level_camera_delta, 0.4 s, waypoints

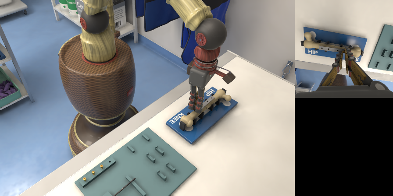R 170 653 603, 0 100 0, -56 0 -83, 7. Base. Camera 730, 0 72 70, 100 0 0

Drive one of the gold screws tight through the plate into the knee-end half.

R500500500500499500515 B500500500
